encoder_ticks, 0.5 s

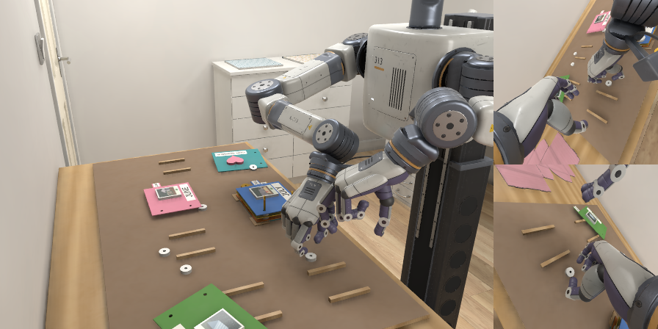R joints 74 -8 -92 88 40 -76 71, 456 229 29, 0 0 -100, 87 50 0, 20, tips 17 22 106, 17 71 108, 6 44 74, -10 40 66, -21 39 59. L joints 88 92 -84 123 95 -56 -5, 440 350 147, 0 0 -100, -83 56 0, 58, tips 15 -10 124, 23 -83 125, 6 -83 125, -10 -40 66, -21 -39 60. Torso joints 671. Base. Camera 815 876 518, -31 -87 -39, -94 34 -2
2893,1954,1002,3048,2502,1184,2855,20,17,22,106,17,71,108,6,44,74,-10,40,66,-21,39,59,3049,3096,1091,3442,3128,1406,1997,58,15,-10,124,23,-83,125,6,-83,125,-10,-40,66,-21,-39,60,671,0,0,2048

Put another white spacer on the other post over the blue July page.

2838,1956,1004,3031,2451,1195,2838,20,17,22,106,17,71,107,6,44,74,-10,40,65,-21,39,59,3049,3096,1091,3441,3128,1405,1996,58,15,-10,124,23,-83,125,6,-84,125,-10,-40,66,-21,-39,59,671,0,0,2048
